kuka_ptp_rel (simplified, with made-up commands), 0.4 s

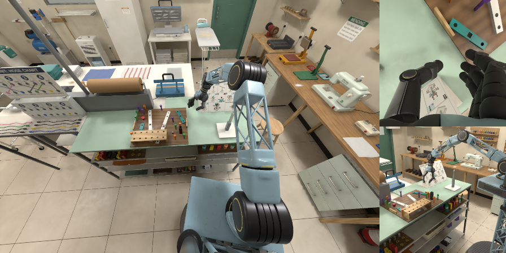R joints -7 63 15 68 5 58 -52, 817 288 1020, -20 26 -94, 47 87 14, 41, tips 0 -11 175, 30 58 180, 0 53 178, -30 55 179. Torso joints 706. Base. Camera 12 216 1848, 58 10 -81, 16 -99 0

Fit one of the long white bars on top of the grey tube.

PTP_REL {A1 -11.65, A2 1.75, A3 -2.42, A4 -1.57, A5 -6.68, A6 -4.25, A7 2.68}
GRIP(40.4)
SET_index({index_x 0.0, index_y -3.1, index_z -0.7})
